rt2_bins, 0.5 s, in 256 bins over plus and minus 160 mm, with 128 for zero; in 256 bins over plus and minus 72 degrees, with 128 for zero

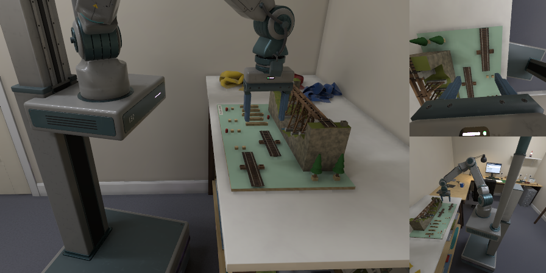R 541 -56 141, 1 0 -100, -96 -27 -1, 78. Base. Camera 548 -745 440, -21 86 -47, 97 23 0

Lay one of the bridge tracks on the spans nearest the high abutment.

0 117 95 60 128 128 128 74 128 128 128
